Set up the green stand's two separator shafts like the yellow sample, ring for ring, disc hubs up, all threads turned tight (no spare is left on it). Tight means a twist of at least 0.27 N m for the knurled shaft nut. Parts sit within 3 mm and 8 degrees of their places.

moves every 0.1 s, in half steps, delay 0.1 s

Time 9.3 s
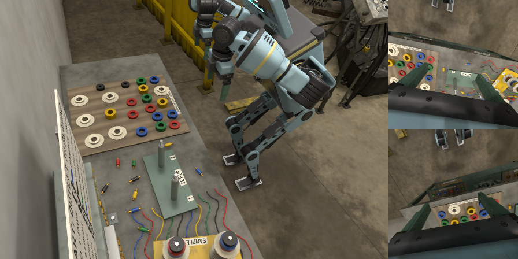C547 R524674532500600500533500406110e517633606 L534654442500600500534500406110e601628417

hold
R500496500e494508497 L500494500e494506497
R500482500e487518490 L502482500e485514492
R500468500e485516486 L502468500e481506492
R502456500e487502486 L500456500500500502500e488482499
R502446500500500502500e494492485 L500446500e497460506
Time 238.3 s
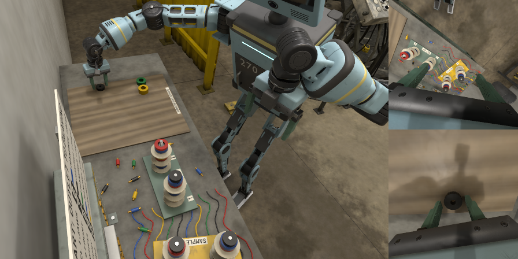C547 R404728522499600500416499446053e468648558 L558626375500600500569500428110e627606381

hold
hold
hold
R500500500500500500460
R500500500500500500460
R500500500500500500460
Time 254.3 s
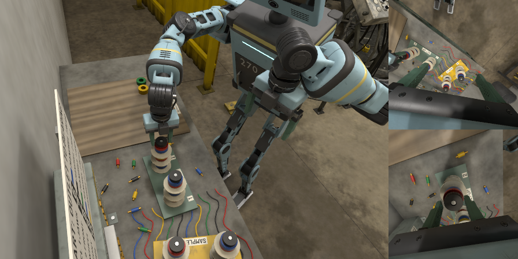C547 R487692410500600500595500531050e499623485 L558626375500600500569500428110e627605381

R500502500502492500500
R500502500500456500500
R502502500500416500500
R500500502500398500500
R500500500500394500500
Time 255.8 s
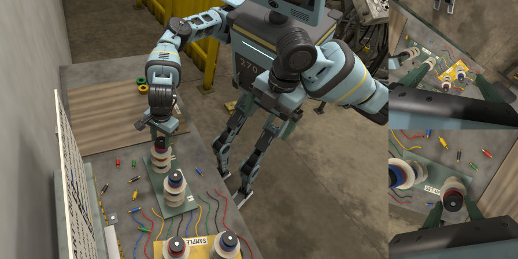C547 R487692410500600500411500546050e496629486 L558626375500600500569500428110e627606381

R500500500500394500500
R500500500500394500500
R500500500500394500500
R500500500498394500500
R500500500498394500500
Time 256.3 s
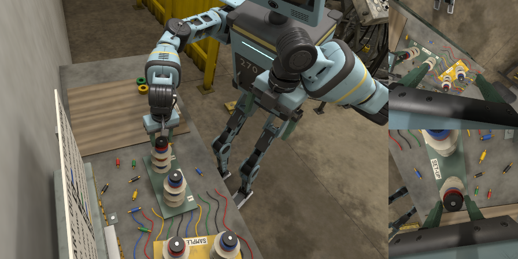C547 R488692410500600500414500448050e495631486 L558626375500600500569500428110e627606381

R500500500500394502500
R500500500500394502500
R500500500500394500500
R500500500500396500500
R500500500500394500500
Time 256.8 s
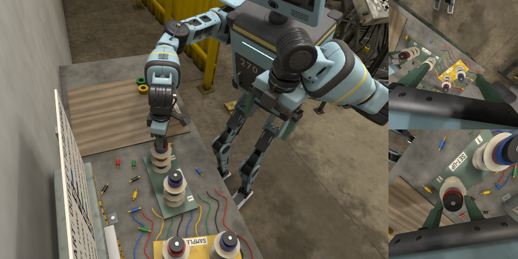C547 R487692410500600500498500400050e494632486 L558626375500600500569500428110e627606381

R500502500500394500500
R500500500500394502500e500498500
R500500500498394502500
R500498500500402500500
R500500500500438500500
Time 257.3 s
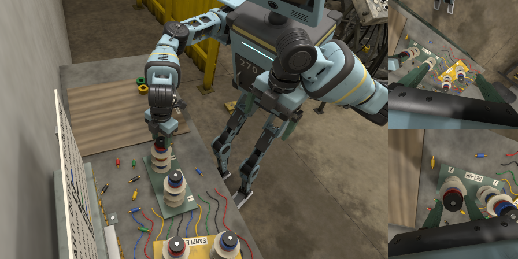C547 R488692410500600500584500445050e494633486 L558626375500600500569500428110e627606381

hold
hold
R500500500500500500460
R500500500500500500460
R500502500500500500460
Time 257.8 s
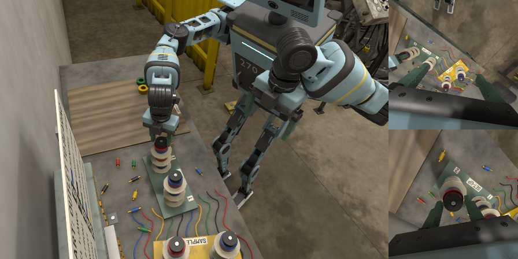C547 R488692410500600500595500470049e494634486 L558626375500600500569500428110e627606381

R500502500500500500490
R500502500500508500490
R500502500502546500490
R500502500502586500500
R500502500500602500500
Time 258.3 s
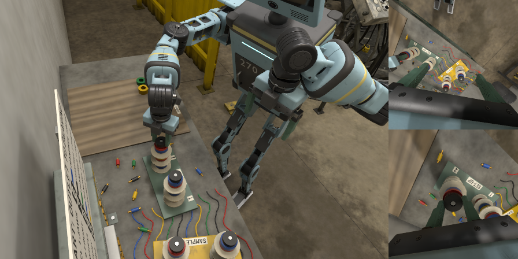C547 R488692410500600500590500456041e494634486 L558626375500600500569500428110e627606381

R500500500500606500500
R500500500500606498500
R500500500500606498500e502490500
R500500500500606500500
R500500500500606500500
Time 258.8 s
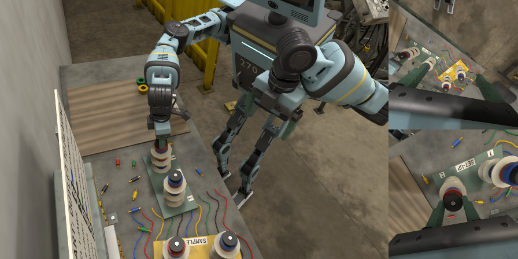C547 R487693410501600500512500401041e494632486 L558626375500600500569500428110e627606381

R500500498500606498500
R500500498500606498500
R500500498500606500500
R500500498500606500500
R500500498500606498500
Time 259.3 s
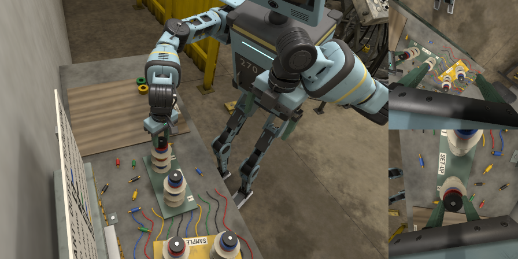C547 R488693410500600499422499437040e495631486 L558626375500600500569500428110e627606381

R500500498500606498500
R500500498500606498500e506488497
R500498498500608498500
R500498498500608498500
R500498498500606500500
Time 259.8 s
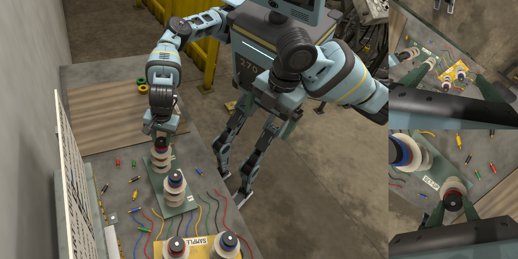C547 R488693410499600500405499532040e496629486 L558626375500600500569500428110e627606381

R500498498500606500500
R500498498498606500500
R498498498500606500500
R500498498500606500500
R500498498500606500500
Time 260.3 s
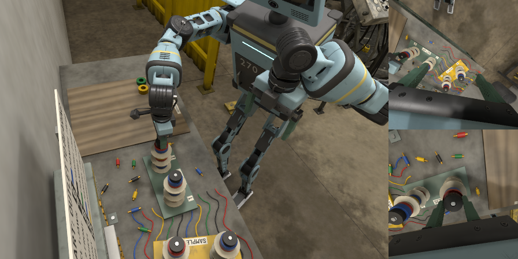C547 R488693410500600501477499597040e497627485 L558626375500600500569500428110e627606381

R500498498500606500500
R500498498500606500500e508486497
R500498498500606500500
R500498498500606498500
R500498498498598498500
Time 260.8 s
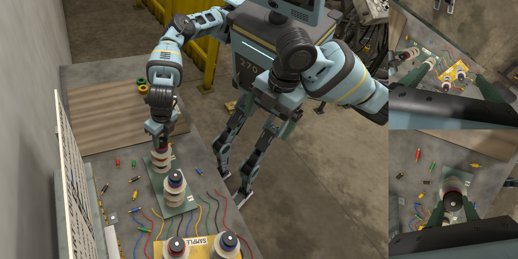C547 R488693410500600501570500571040e498625484 L558626375500600500569500428110e627606381

R500498498498562500500
R500496498500522500500
hold
hold
R500498498500500500510
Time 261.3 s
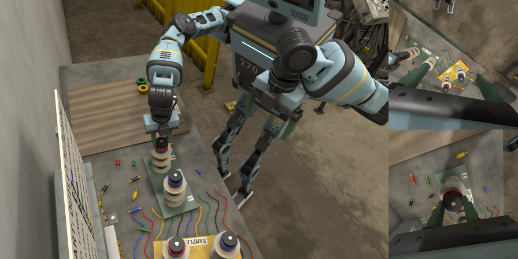C547 R488693410500600501595500530040e499624484 L558626375500600500569500428110e627606381

hold
hold
hold
R500502502500492500500
R500502502500454500500
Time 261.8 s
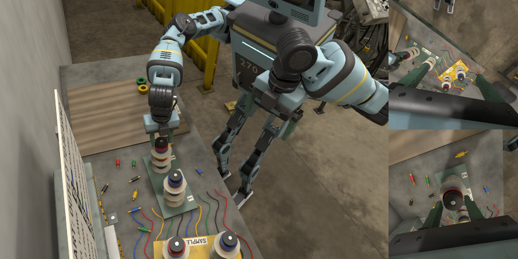C547 R488693410500600501595500530050e499624484 L558626375500600500569500428110e627606381

R500500502500414500500
R500500500500398500500
R500500500500394500500
R498500500500394500500
R498500500500394502500
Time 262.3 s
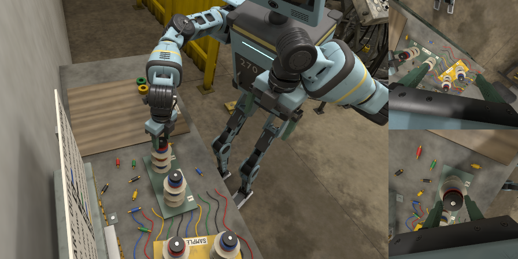C547 R488693410500600501550499587050e498626485 L558626375500600500569500428110e627606381

R500502500498394502500
R500500500500394500500
R500500500500394500500
R502500500500394500500
R500500500500394500500
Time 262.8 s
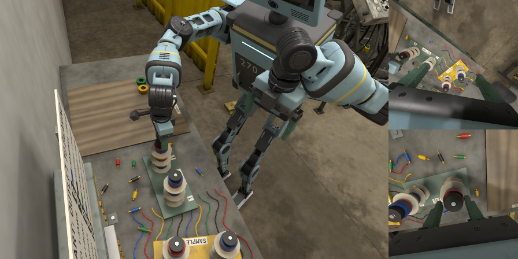C547 R487693410500600500453500588050e496628485 L558626375500600500569500428110e627606381

R500500500500394502500
R500500500498394502500e496496504
R500500500500394500500
R498500500500394500500
R500502500500394500500
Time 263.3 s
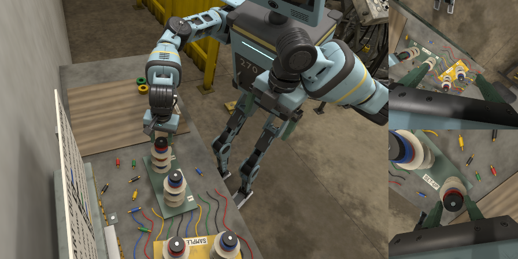C547 R487693410499600500400499507050e496629486 L558626375500600500569500428110e627606381

R498500500500394500500
R500498500500394500500
R500500500498394500500
R500500500498394500500
R500500500500394502500
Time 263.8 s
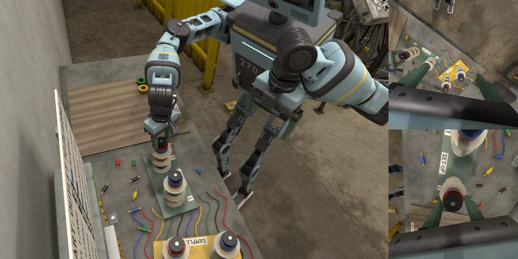C547 R488693410500600499442500419050e495631486 L558626375500600500569500428110e627606381

R502500500500394502500
R502500500500394500500
R500500500500394500500
R500502500500394500500
R500502500500394500500
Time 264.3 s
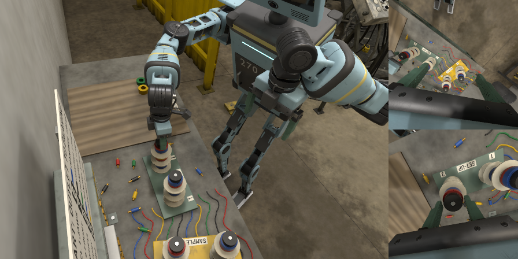C547 R488693410500600500538500407050e494633486 L558626375500600500569500428110e627606381

R500500500500396502500
R500498500500402502500
R500500500500438500500
hold
R500500500
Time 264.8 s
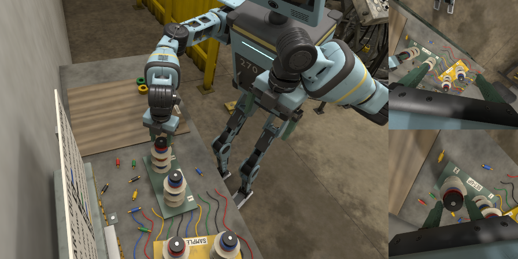C547 R488693410500600500595500469050e495635486 L558626375500600500569500428110e627606381

R500500500500500500460
R500500500500500500460
R500502500500500500460
hold
hold
hold
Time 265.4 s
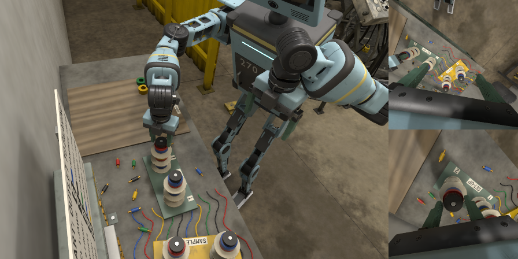C547 R488693410500600500595500470048e495635486 L558626375500600500569500428110e627606381

R500500500500500500460
hold
R500500500500508500500
R500500500500546500500e500490502
R500500500500586500500
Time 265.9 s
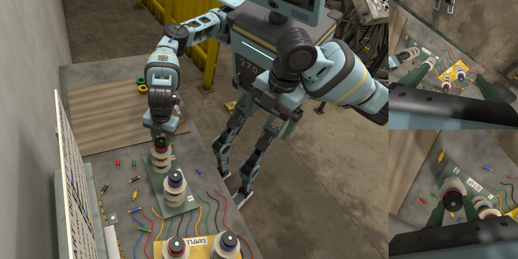C547 R488693410500600500593500463041e495635486 L558626375500600500569500428110e627606381

R500500500500602500500
R500500500500604500500
R500498500500606498500
R500498500500606498500
R500498500500606500500
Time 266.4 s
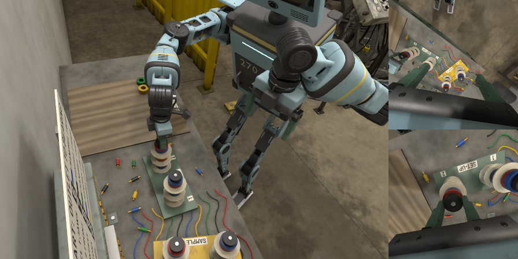C547 R488693410500600500522500403041e494633486 L558626375500600500569500428110e627606381

R500498500500606500500
R500498498500606500500
R500498498500606498500
R500498498500606498500e506488497
R500498498500606498500
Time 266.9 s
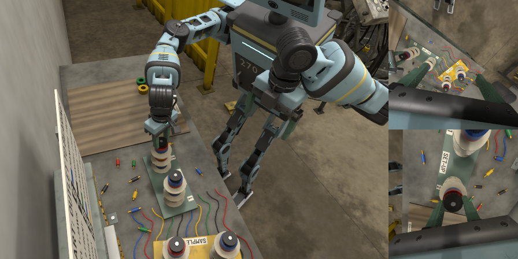C547 R488693410500600499429499429041e494632486 L558626375500600500569500428110e627606381

R500498498500608498500
R500498498500608498500
R500498498500606498500
R500498498500606498500
R500498498500606498500
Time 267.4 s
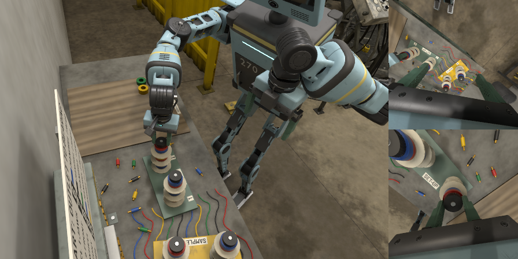C547 R488693410499600500403499522041e495630486 L558626375500600500569500428110e627606381

R498498498500606498500
R498496498498606498500
R498496498498606500500
R498496498498608500500e502488498
R498496498498608500500
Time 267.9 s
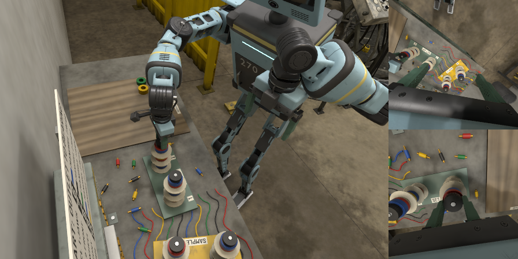C547 R488693410500600501467499594041e496629485 L558626375500600500569500428110e627606381

R498496498500606500500
R498496498500606500500
R500496498500606500500
R500496498500606500500e508484499
R500496500500606500500
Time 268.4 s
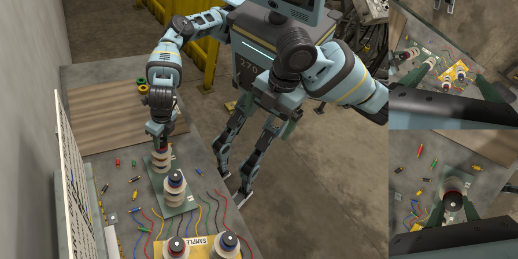C547 R488694410500600501563499578041e497627485 L558626375500600500569500428110e627606381

R500496500500598500500
R500496498500562500500
hold
hold
hold
